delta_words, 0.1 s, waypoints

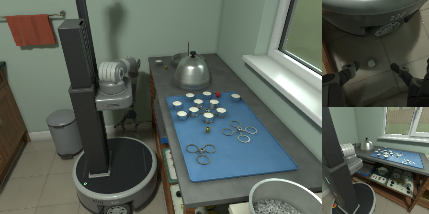R -295 1277 1646, -9 94 -33, -97 0 25, 80, tips 0 -52 176, 30 125 156, 0 50 178, -30 125 156. Base. Camera 1508, -1 54 84, 100 2 0

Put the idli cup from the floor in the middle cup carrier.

R down 50 tipaway 0 open 1t500500500i500501499m500500500r500500501 B500500500
